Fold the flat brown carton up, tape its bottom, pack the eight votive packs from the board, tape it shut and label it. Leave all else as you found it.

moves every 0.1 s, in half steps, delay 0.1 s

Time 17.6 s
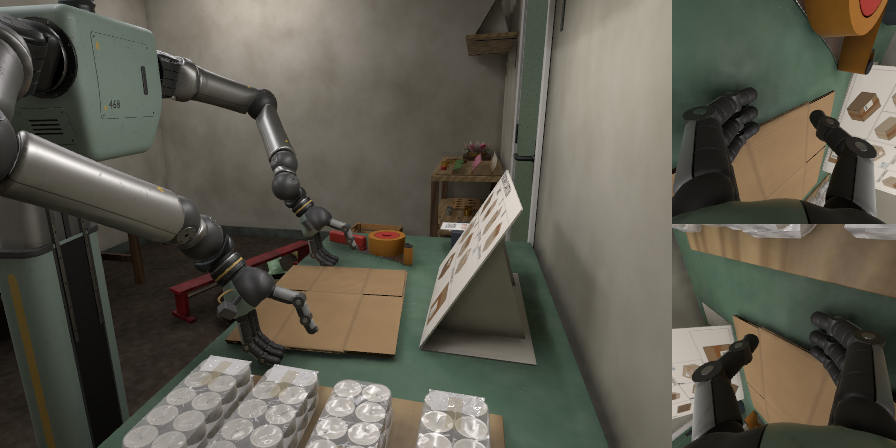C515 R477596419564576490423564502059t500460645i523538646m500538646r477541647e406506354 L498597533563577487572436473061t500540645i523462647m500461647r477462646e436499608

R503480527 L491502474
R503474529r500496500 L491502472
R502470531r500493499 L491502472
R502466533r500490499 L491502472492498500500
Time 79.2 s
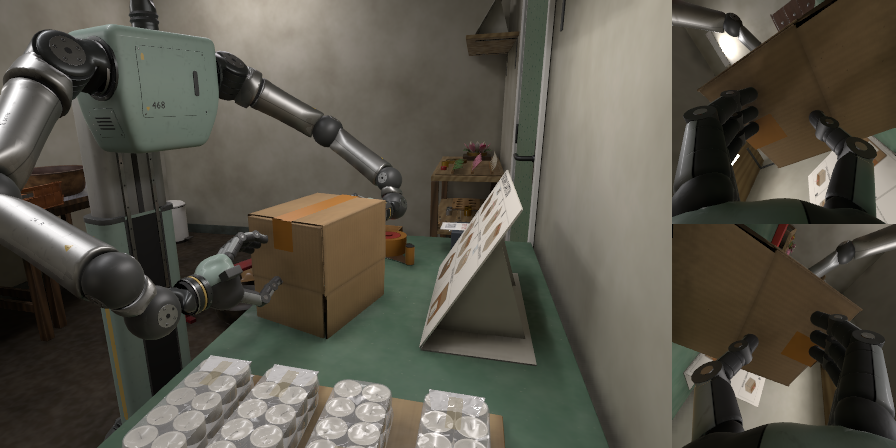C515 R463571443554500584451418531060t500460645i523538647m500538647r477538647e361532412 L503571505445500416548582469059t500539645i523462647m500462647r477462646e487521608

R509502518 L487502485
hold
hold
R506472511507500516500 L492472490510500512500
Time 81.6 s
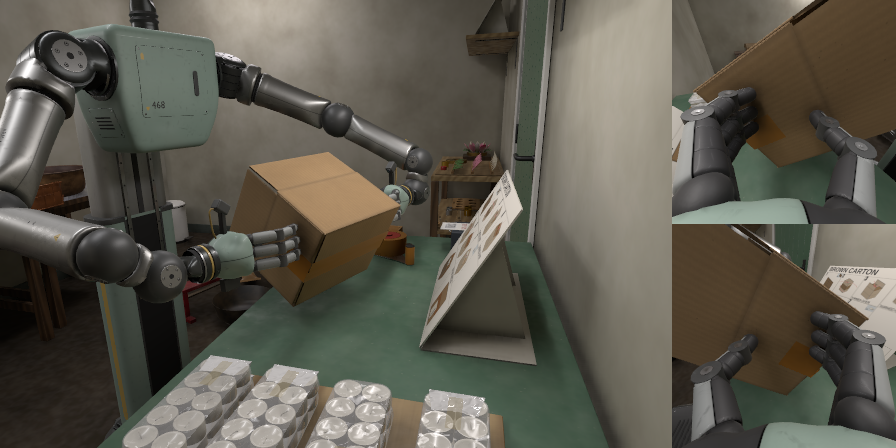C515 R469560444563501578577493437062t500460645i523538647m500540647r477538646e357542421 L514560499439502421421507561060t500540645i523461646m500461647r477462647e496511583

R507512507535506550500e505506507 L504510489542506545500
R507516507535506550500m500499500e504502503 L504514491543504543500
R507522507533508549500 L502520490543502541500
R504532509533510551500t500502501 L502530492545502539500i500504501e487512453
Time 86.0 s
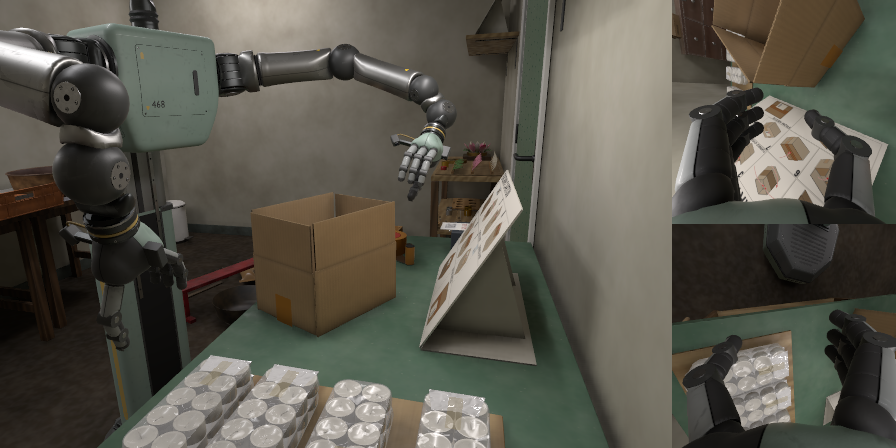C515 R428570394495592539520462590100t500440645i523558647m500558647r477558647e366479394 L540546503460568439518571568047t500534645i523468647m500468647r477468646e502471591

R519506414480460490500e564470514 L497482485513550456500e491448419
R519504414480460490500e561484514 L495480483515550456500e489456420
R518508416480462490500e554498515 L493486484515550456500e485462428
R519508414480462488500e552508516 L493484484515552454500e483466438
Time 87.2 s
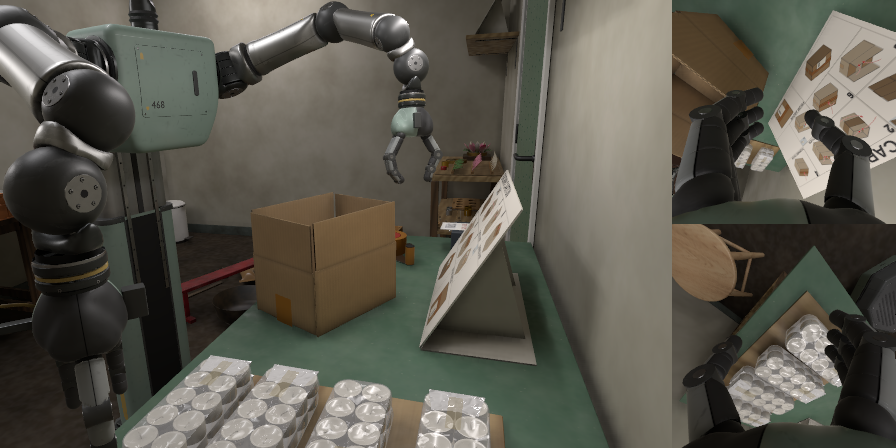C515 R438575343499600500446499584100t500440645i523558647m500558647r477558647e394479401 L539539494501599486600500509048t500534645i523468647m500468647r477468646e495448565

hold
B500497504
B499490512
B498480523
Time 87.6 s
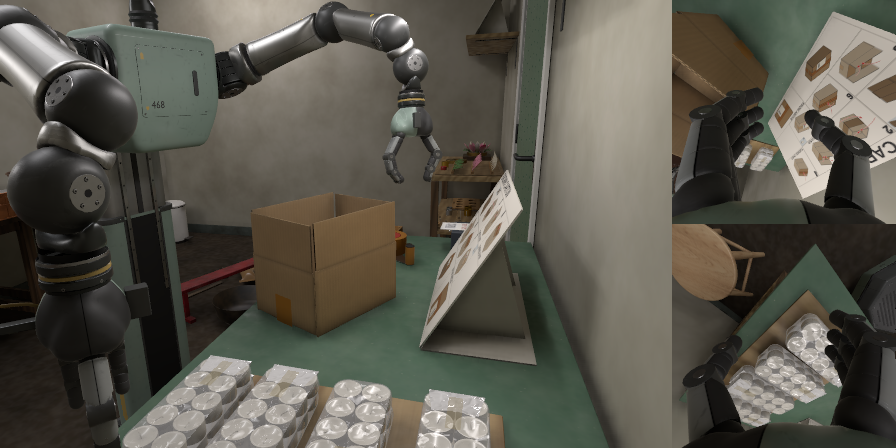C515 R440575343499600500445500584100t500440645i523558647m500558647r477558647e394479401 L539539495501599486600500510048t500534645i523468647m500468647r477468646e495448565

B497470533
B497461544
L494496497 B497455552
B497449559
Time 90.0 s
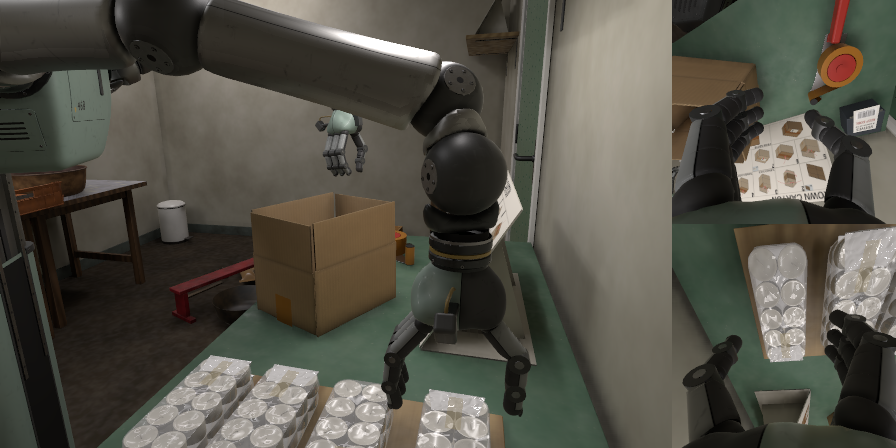C515 R529576352500600500404500528100t500440645i523558647m500558647r477558647e457479367 L505539531510599490569500572048t500534645i523468647m500468647r477468646e425448556

R498568500500500498500t500511500i500491500m500491500r500492500e509576547 L497500504
R498562502500500498500t500510500i500489500m500489500r500490500e506570544
R496548501t500507500i500488500m500489500r500489500e503554535
R496530501t500505500i500489500m500489500r500488500e499538524
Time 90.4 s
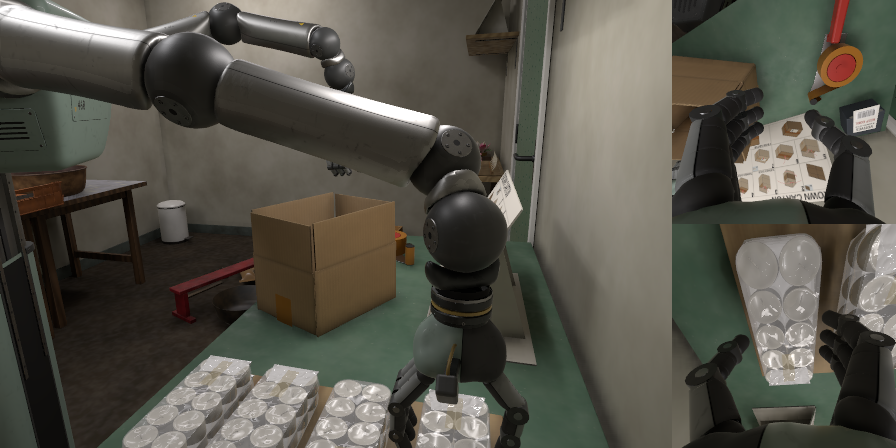C515 R529591352500600500404499528080t500450645i523549647m500548646r477550647e459493374 L505539531510599490569500572048t500534645i523468647m500468647r477468646e425448556

R494512501t500505500i500501500m500500501r500495500e502520513
Rt500499500i500499500m500499500r500499500
Rt500511500i500494500m500494500r500495500
Rt500521498i500487499m500487499r500489499
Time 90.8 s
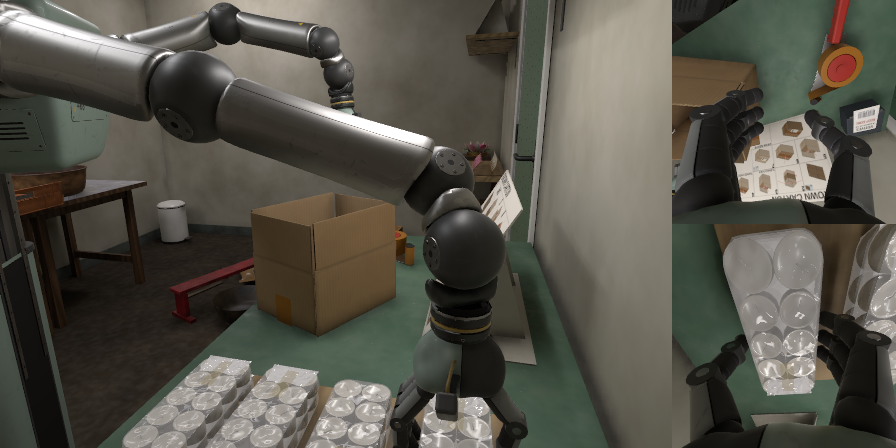C515 R529594351500600500404500528077t500450645i523545647m500545647r477545647e459497377 L505539531510599490569500572048t500534645i523468647m500468647r477468646e425448556

R493498503t500524498i500486499m500486499r500487499
Rt500527496i500483498m500482498r500483498
Rt500527496i500483498
hold
Rt500528496
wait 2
R491462506
R488426512500502500500
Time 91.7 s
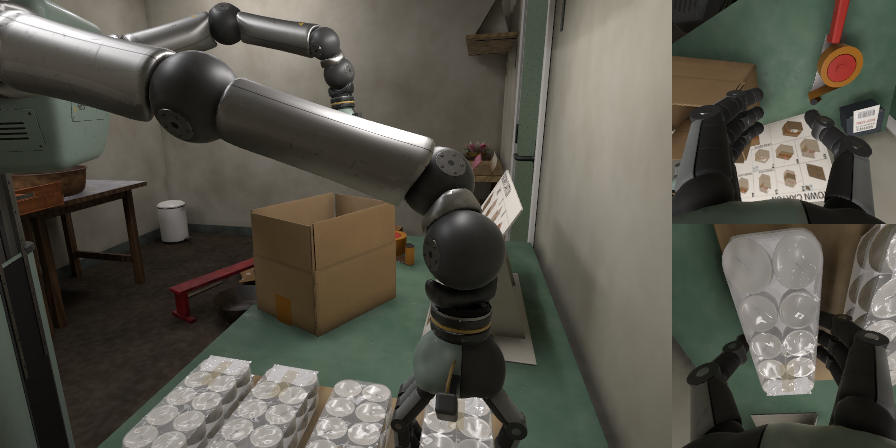C515 R529594352500600500404500528073t500452645i523542646m500543647r477543646e459497377 L505539531510599490569500572048t500534645i523468647m500468647r477468646e425448556

R487404526500504500500
R478402543500504500500
R472402560500506500500
R472402572500508502500
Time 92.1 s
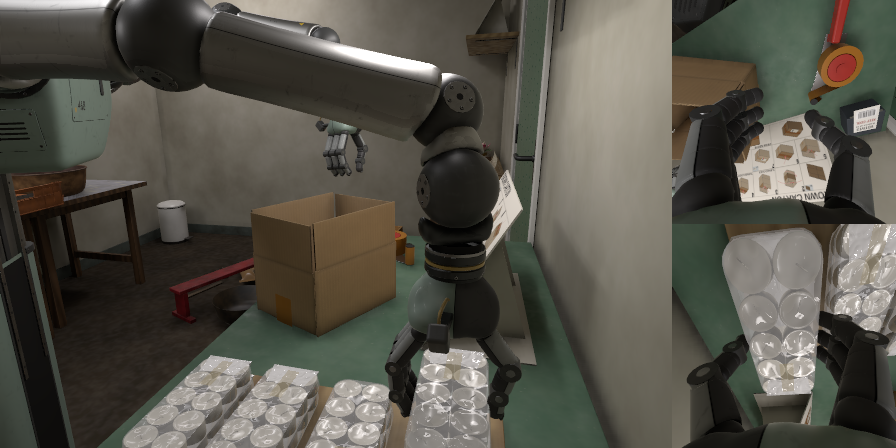C515 R528577357501600500405501530073t500452645i523542646m500543647r477543646e456481364 L505539531510599490569500572048t500534645i523468647m500468647r477468646e425448556

R474404581502508502500e493438495
R473404586502510500500e492426500
R469406588500510500500e494428509
R467412587500510502500e498436522
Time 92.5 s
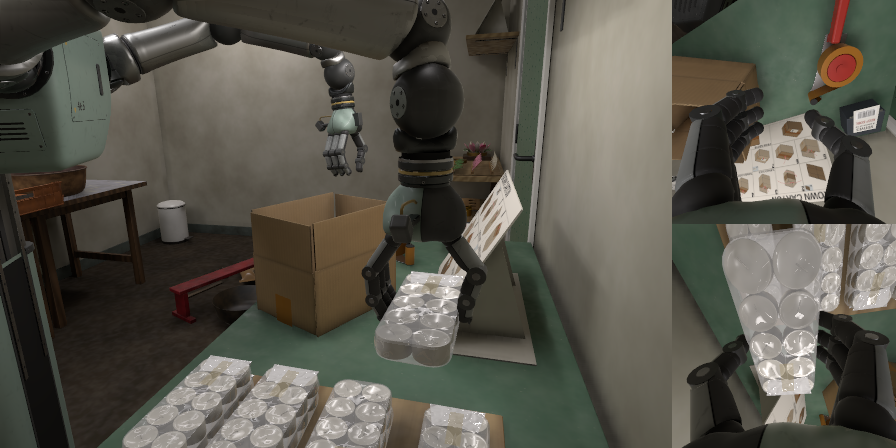C515 R523556373501600500407501536073t500452645i523542646m500543647r477543646e451466357 L505539531510599490569500572048t500534645i523468647m500468647r477468646e425448556

R468426594502510502500e502444531
R467442599502510500500e505452536
R465464609500512500500e508458542
R462482615500514502500e515474550
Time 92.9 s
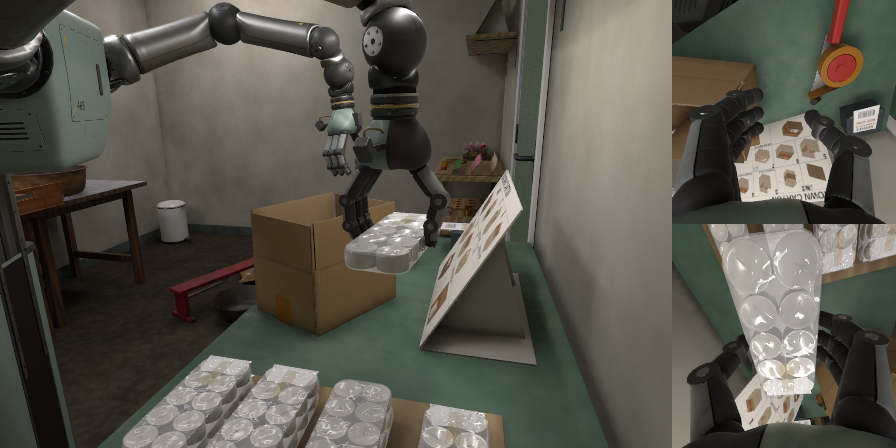C515 R516540393501600500410501543073t500452645i523542646m500543647r477543646e450453361 L505539531510599490569500572048t500534645i523468647m500468647r477468646e425448556

R460492621502512502500e520490553
R460496621502512500500e521490559
R458498620500514500500e520484567
R458498620500514500500e521490573
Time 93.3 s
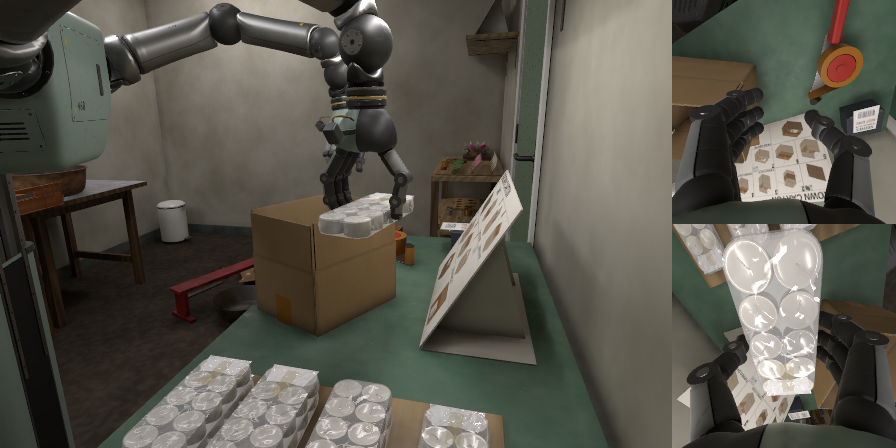C515 R508539419500600500415500552073t500452645i523542646m500543647r477543646e453448371 L505539531510599490569500572048t500534645i523468647m500468647r477468646e425448556

R458498622502514500500e520500575
R458498620502512500500e517502581
R458498620502512500500e511490592
R458498620500514500500e507492599
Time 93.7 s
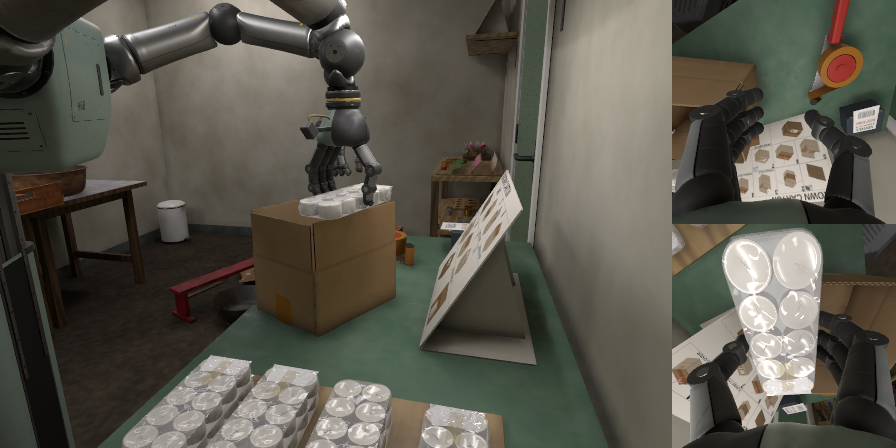C515 R499539445500600500421500561073t500452645i523542646m500543647r477543646e457446387 L505539532510599490569500572048t500534645i523468647m500468647r477468646e425448556

R461496619500514500500e505506599
R460498612502512500500e501510592
R475498566e499508557
hold
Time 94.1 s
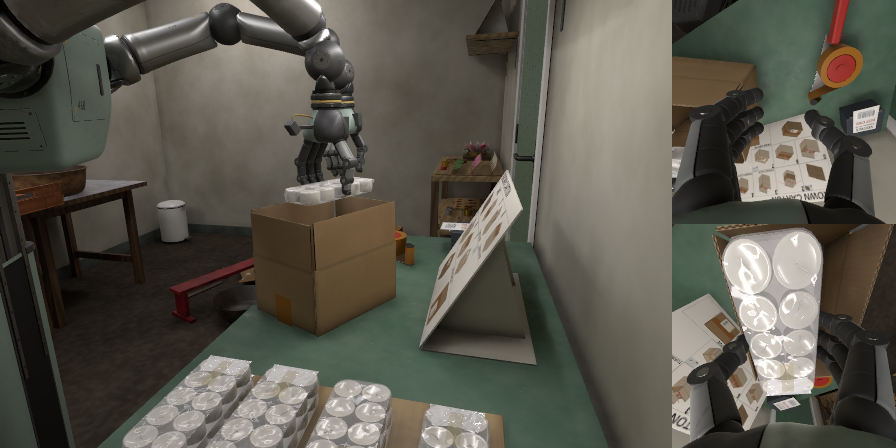C515 R491539472500600499427500569073t500452645i523542646m500543647r477543646e458446408 L505539532510599490569500572048t500534645i523468647m500468647r477468646e425448556

hold
R500496492
hold
hold
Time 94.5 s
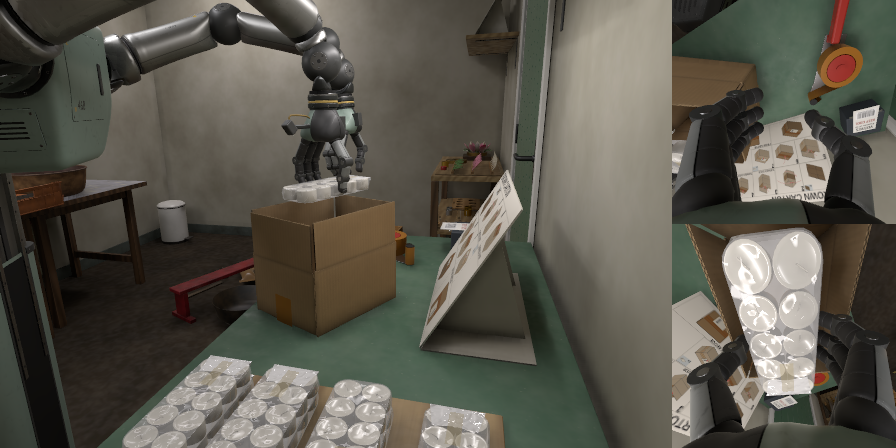C515 R490539474500600500428500569073t500452645i523542646m500543647r477543646e458446410 L505539532510599490569500572048t500534645i523468647m500468647r477468646e425448556

R498498500
R499498496500502500500
hold
hold
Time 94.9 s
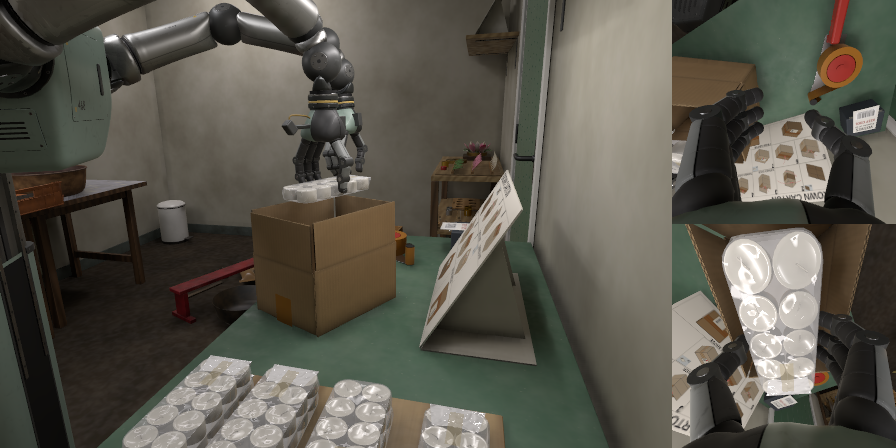C515 R490539474500600500428500569073t500452645i523542646m500543647r477543646e458446409 L505539532510599490569500572048t500534645i523468647m500468647r477468646e425448556

hold
hold
R499546494487500485500
R502594488473500472500
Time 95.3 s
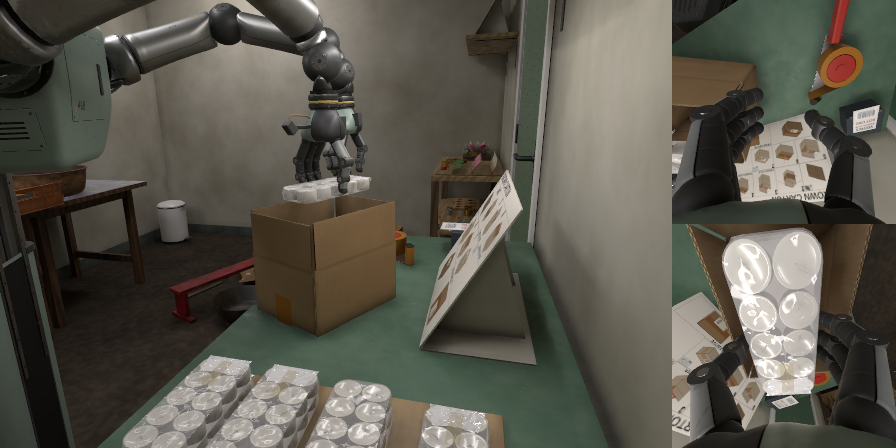C515 R491540474501600499428502570073t500452645i523542646m500543647r477543646e458446409 L505539532510599490569500572048t500534645i523468647m500468647r477468646e425448556

R502614490473500472500
R504616491480502478500e504564564
R503620486489500486500e505570550
R505616485494500491500
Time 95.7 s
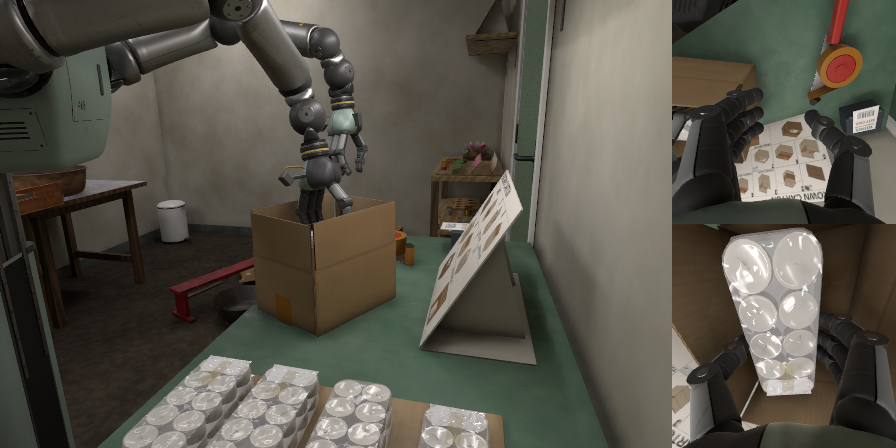C515 R492566471518596481431527567073t500452645i523542646m500543647r477543646e459457423 L505539532510599490569500572048t500534645i523468647m500468647r477468646e425448556

R505610487
R506598491
R506584491e503578507
R504568491e502576498
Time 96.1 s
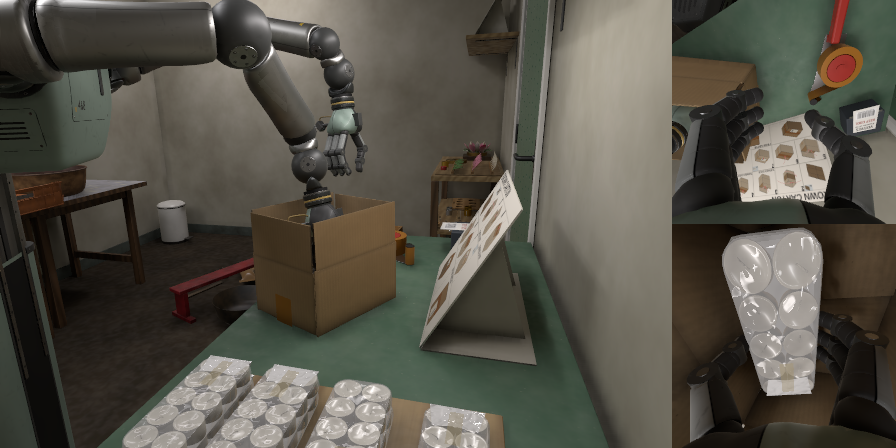C515 R494589469521596479432530567073t500452645i523542646m500543647r477543646e460473428 L505539532510599490569500572048t500534645i523468647m500468647r477468646e425448556

R502536492e501546496
hold
hold
R496498499
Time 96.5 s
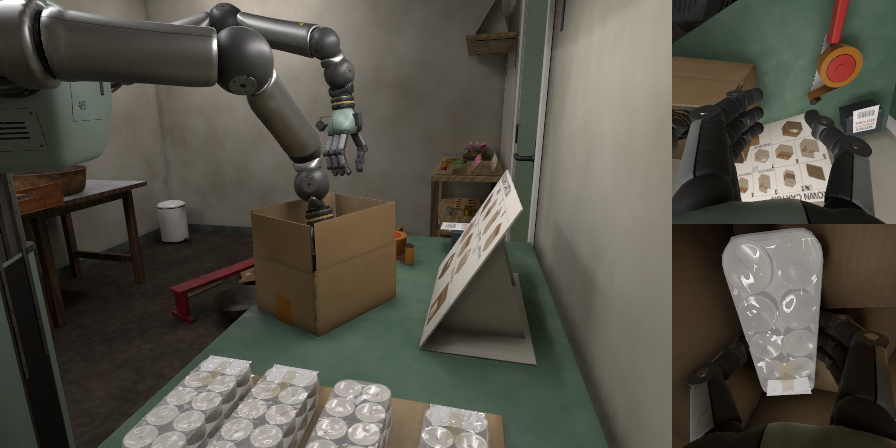C515 R495597468521596479432529567073t500452645i523542646m500543647r477543646e460483427 L505539532510599490569500572048t500534645i523468647m500468647r477468646e425448556

Rt500521498i500488499m500487499r500488500
R496498499t500507500i500496500m500496500r500496500
Rt500499500i500501500m500501500r500501500
R494496501
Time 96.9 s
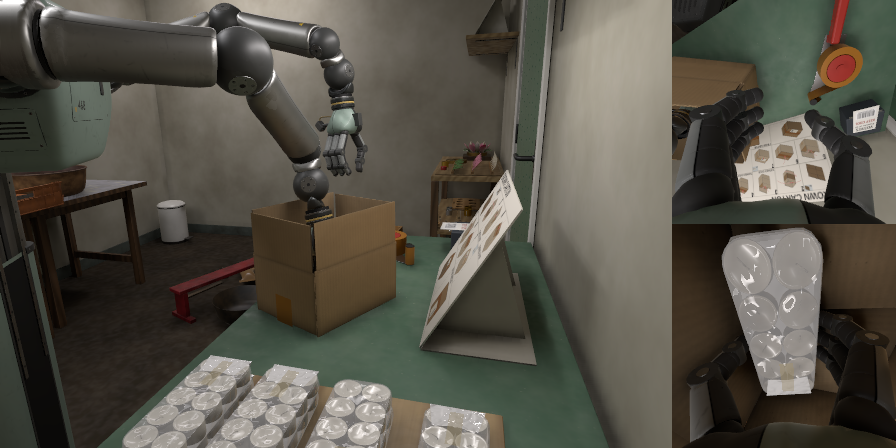C515 R494597468521596479432529567074t500451645i523543647m500543647r477544647e460483427 L505539532510599490569500572048t500534645i523468647m500468647r477468646e425448556

Ri500501500m500501500r500501500
Rt500499500i500501500m500501500r500501500
Rt500497500i500506500m500505500r500505500
Rt500495500i500507500m500507500r500507500
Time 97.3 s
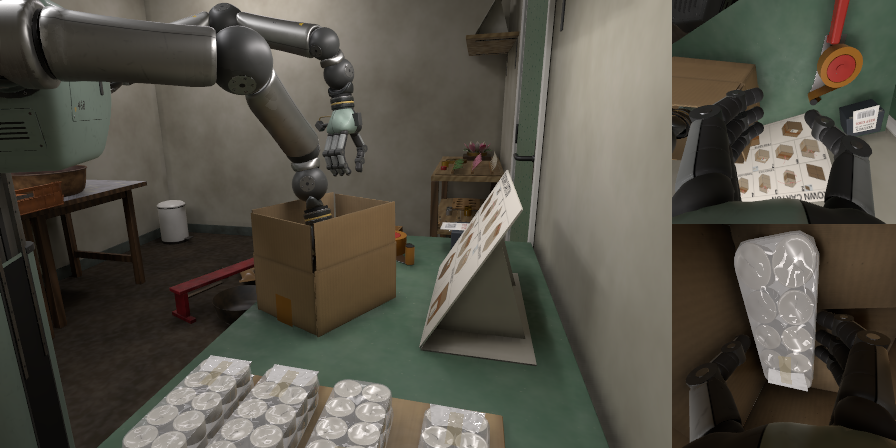C515 R494596469521596479432529567077t500450645i523544647m500545647r477545647e460483427 L505539532510599490569500572048t500534645i523468647m500468647r477468646e425448556

Rt500497500i500506500
Rr500503500
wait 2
R499500496
Rt500498500
hold
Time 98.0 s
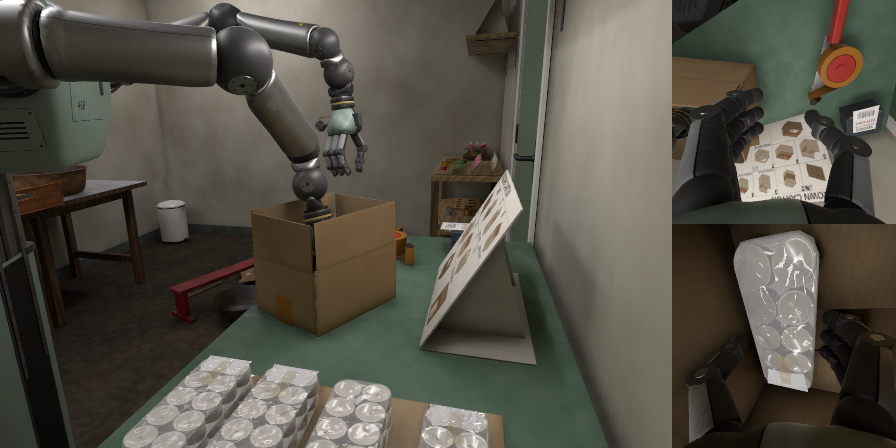C515 R494597469521596479432529567085t500448645i523551647m500551647r477551647e460483427 L505539532510599490569500572048t500534645i523468647m500468647r477468646e425448556

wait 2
R503498494t500503500i500497500m500497500r500496500
R508500491t500505500i500495500m500495500r500495500e502516492
R508500489r500495500e502518488
R506502489500502500500i500495500m500495500r500495500e500514490
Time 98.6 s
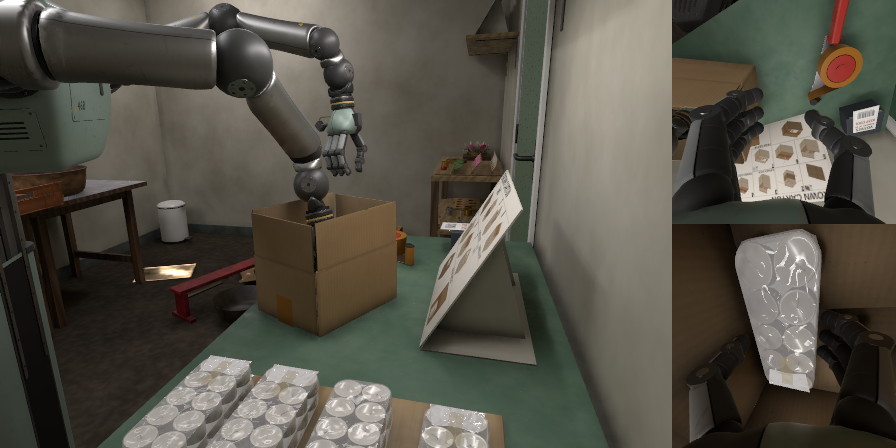C515 R495597468521596479432530567079t500451645i523548647m500548647r477548647e461484427 L505539532510599490569500572048t500534645i523468647m500468647r477468646e425448556

Rt500501500i500495500m500495500r500499500
Rm500495500
Rt500502500r500501500
Rt500503500m500501500
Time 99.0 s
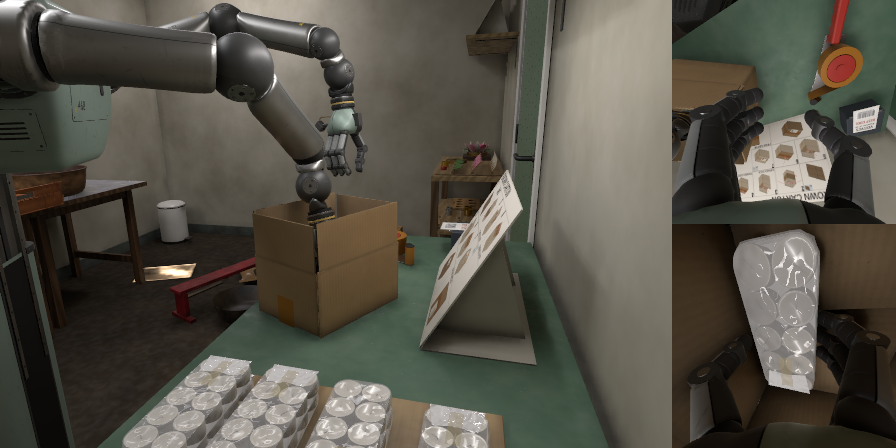C515 R496597467521596479432529567073t500453645i523544647m500544647r477546647e461486425 L505539532510599490569500572048t500534645i523468647m500468647r477468646e425448556

Rt500499500i500499500m500499500r500499500
Rt500505500i500497500m500497500r500496500
R496488499t500508500i500495500m500494500r500494500
R491446506502500502500t500503500i500500501m500499500r500499500
R483398515t500491500i500510500m500509500r500509500
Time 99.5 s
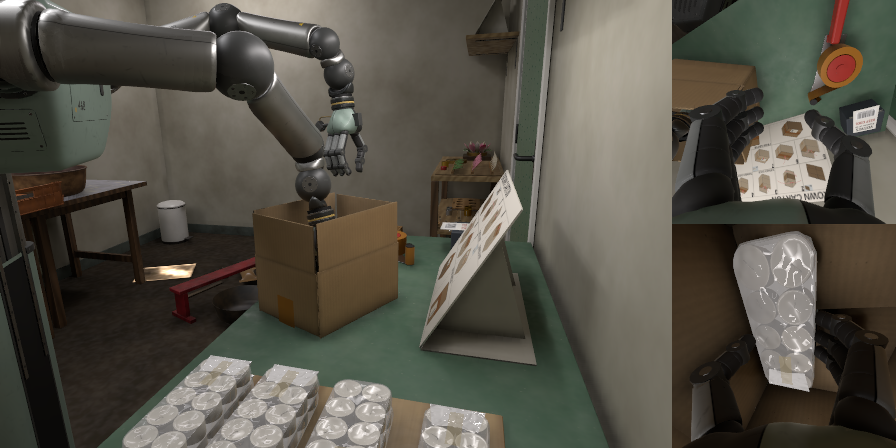C515 R495595467521596479432529567066t500458645i523541647m500541647r477543647e461485425 L505539532510599490569500572048t500534645i523468647m500468647r477468646e425448556

R483376515504498503500t500482500i500517500m500517500r500515500e503416486
R486374511505498505500t500483500i500515499m500515500r500514500e496400489
R489374506505500507500e487394491
R491374502505500507500e483400484
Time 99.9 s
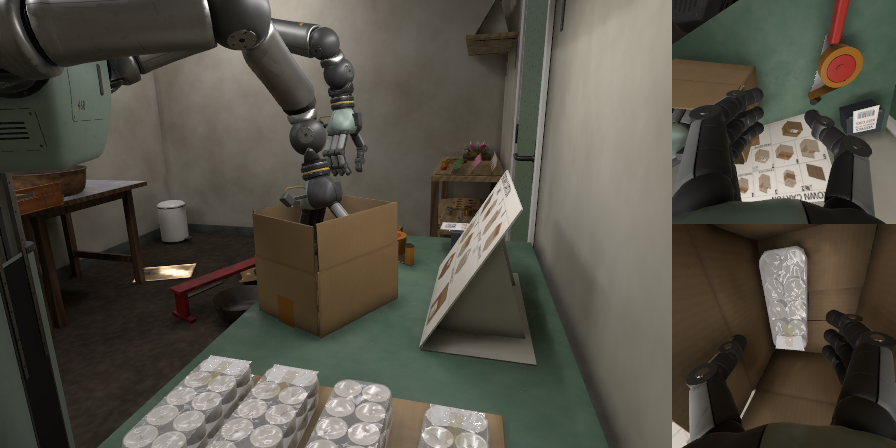C515 R493569470519597483431525568095t500444646i523556647m500556647r477557647e462467421 L505539532510599490569500572048t500534645i523468647m500468647r477468646e425448556

R493384493507500507500r500501500e480408476
R495400475507498507500e481422462
R498426445505492507500
R504452417503488507500
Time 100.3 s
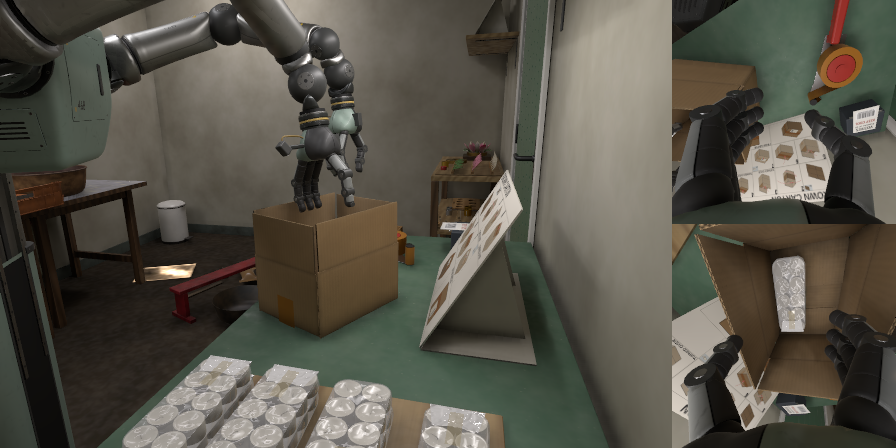C515 R492546467515598487429519567099t500441645i523558646m500558647r477558647e457446414 L505539532510599490569500572048t500534645i523468647m500468647r477468646e425448556

R508472394503486507500
R509486378503486507500
R508492373503486507500e483492389
R508494375503484507500e478502392
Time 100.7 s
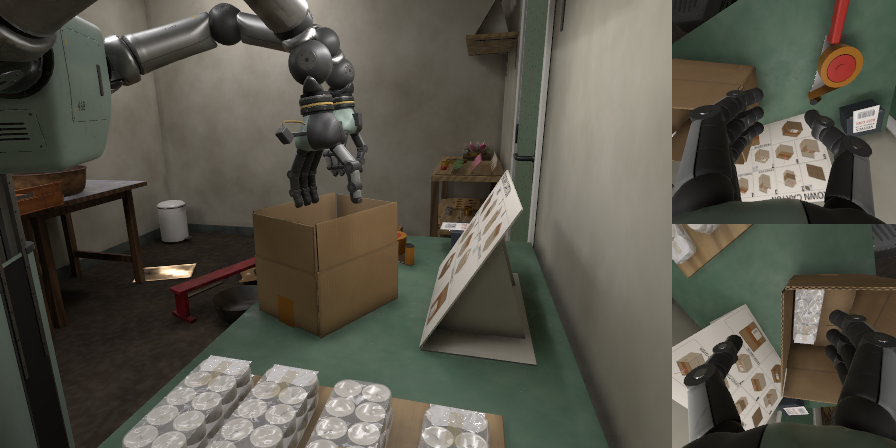C515 R493540443511599491421514560100t500440645i523558646m500558647r477558647e455441391 L505539532510599490569500572048t500534645i523468647m500468647r477468646e425448556

R507498377503484505500e475516395
R507508377501484504500e472520403
R509522381501486504500e473524417
R508538385501486506500e475530428
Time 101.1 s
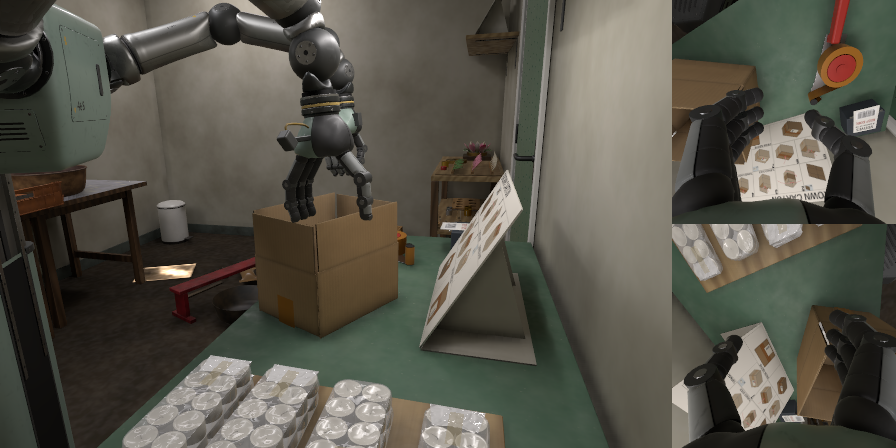C515 R495541416508600494414510550100t500440645i523558646m500558647r477558647e449443367 L505539531510599490569500572048t500534645i523468647m500468647r477468646e425448556

R507552391501486504500e480550433
R506562395501486504500e482558437
R506566395501488504500e482562446
R506568393501488504500e481564451
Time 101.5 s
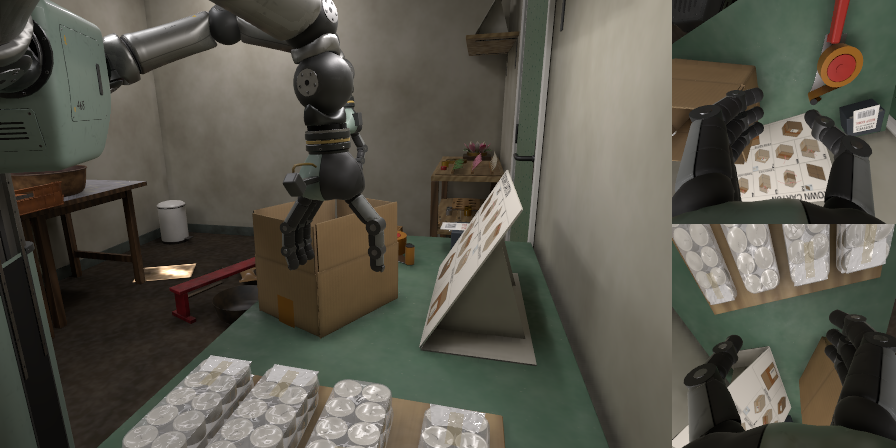C515 R497554392504600497409505540100t500440645i523558646m500558647r477558647e443452351 L505539531510599490569500572048t500534645i523468647m500468647r477468646e425448556

R506568395501486504500e480562457
R508566398502486502500e484556468
R506566397502486502500e483554472
R504560403502488502500e491548484
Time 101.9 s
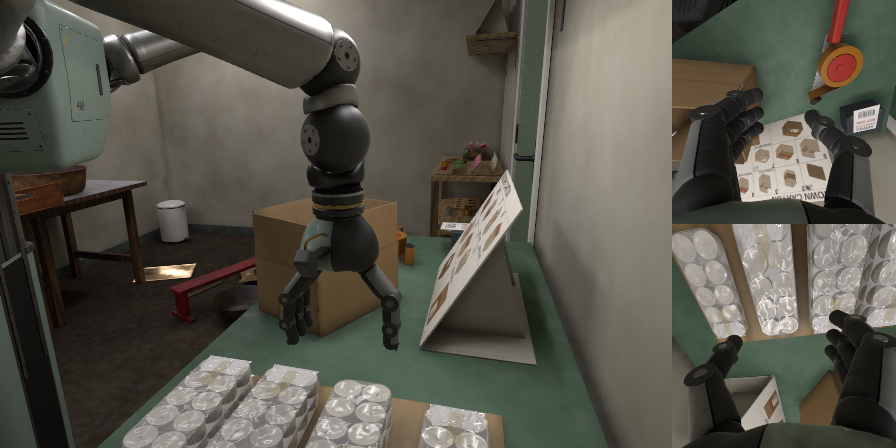C515 R499569369501600499405501531100t500440645i523558646m500558647r477558647e438466340 L505539531510599490569500572048t500534645i523468647m500468647r477468646e425448556

R501536441502492502500
hold
hold
R497496504
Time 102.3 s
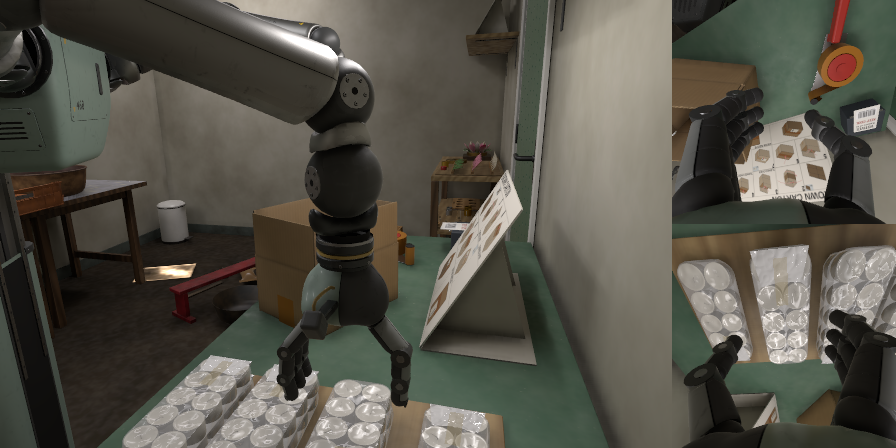C515 R500576358499600501403499526100t500440645i523558646m500558647r477558647e436472338 L505539531510599490569500572048t500534645i523468647m500468647r477468646e425448556

R498502502t500502500i500498500m500499500r500499500
R498526502498502498500t500506500i500494500m500496500r500495500
R497550506t500509500i500491500m500492500r500492500e512534511
R497562506t500511500i500489501m500490500r500489500
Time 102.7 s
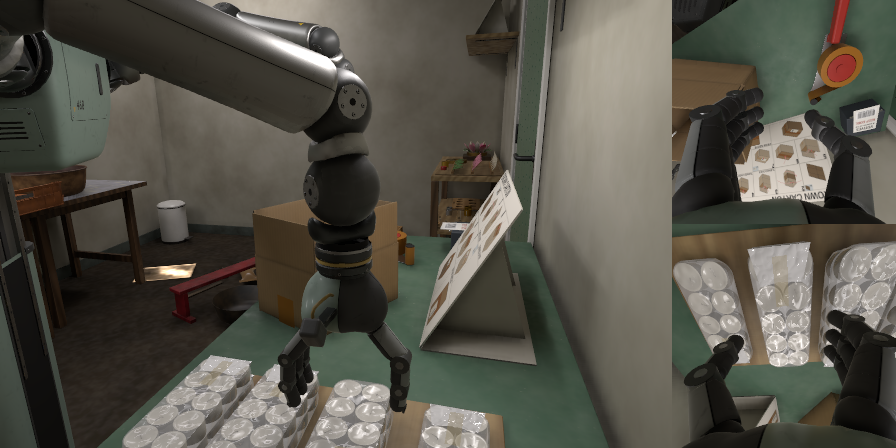C515 R500580359500600500404500527095t500443645i523555646m500556647r477556647e437473338 L505539531510599490569500572048t500534645i523468647m500468647r477468646e425448556

R497560506i500488501m500489500r500489500
R497544504498500498500t500506500i500489500m500489500r500488500
R496528501t500505500i500496500m500496500r500495500
R498514502t500495500i500501500m500501500r500501500
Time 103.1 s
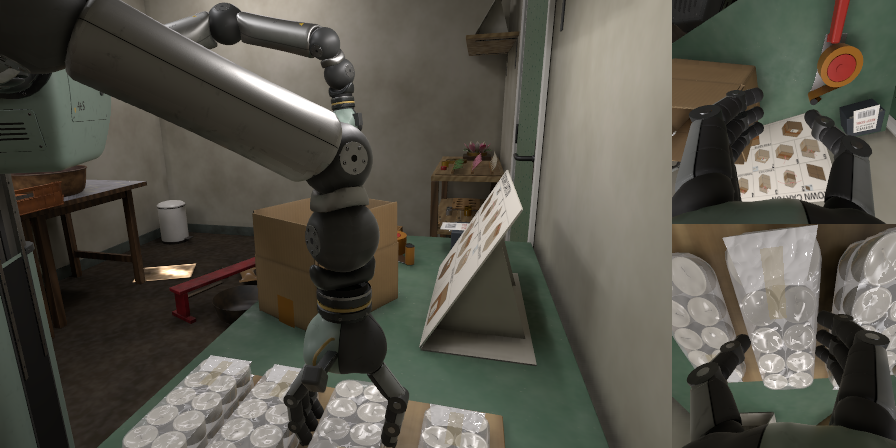C515 R500592359500600499404501527076t500450645i523544647m500544647r477545647e439480340 L505539531510599490569500572048t500534645i523468647m500468647r477468646e425448556

R498504500t500506500i500497500m500497500r500497500
Rt500518499i500491499m500491499r500491499
Rt500526498i500486499m500486499r500485499
hold
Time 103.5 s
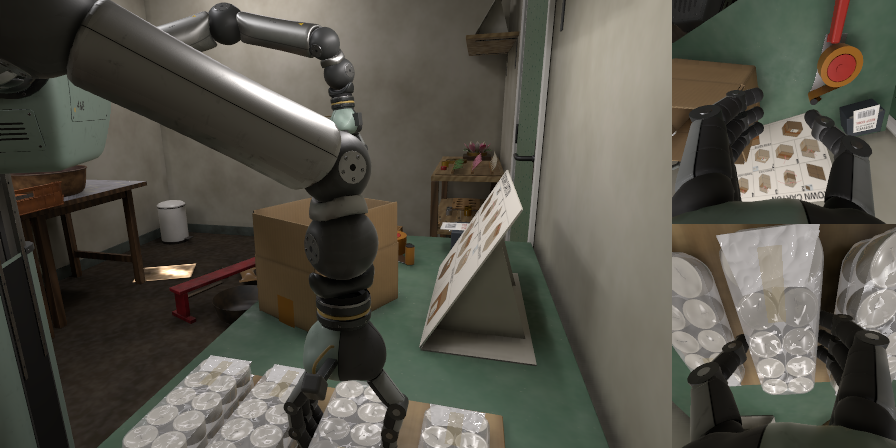C515 R500594359501600499404501527074t500452645i523543647m500543647r477544646e439481340 L505539531510599490569500572048t500534645i523468647m500468647r477468646e425448556

Rt500527496i500482498m500483498r500482498
Rm500483498
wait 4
R499496506
hold
hold
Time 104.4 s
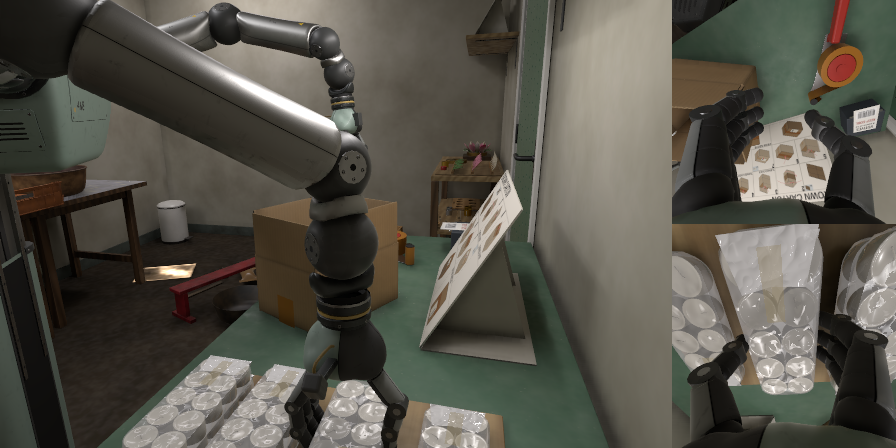C515 R500594360501600499404501527073t500451645i523542647m500542647r477543646e439481340 L505539531510599490569500572048t500534645i523468647m500468647r477468646e425448556

hold
R495458503502500500500
R495422507502500502500
R493404523
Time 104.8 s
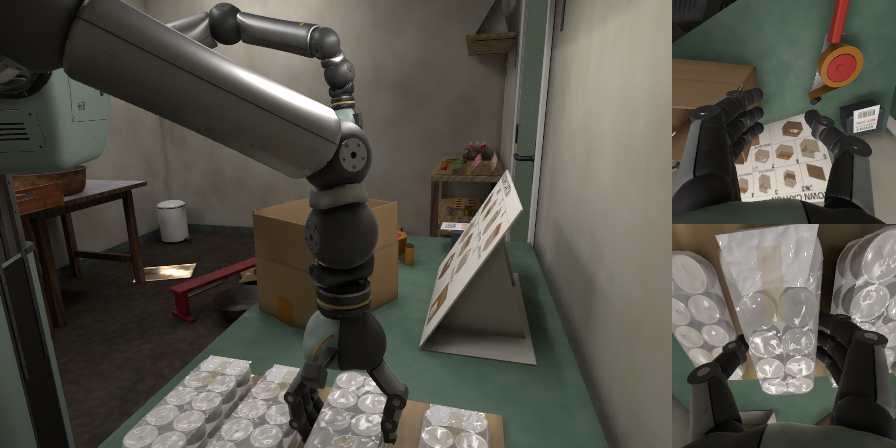C515 R500588360500600500404500527073t500451645i523542647m500542647r477543646e438480340 L505539531510599490569500572048t500534645i523468647m500468647r477468646e425448556

R492400539500504500500
R493398560500508500500e506460509
R492400572500510500500e513458517
R492398582500510500500e521450528
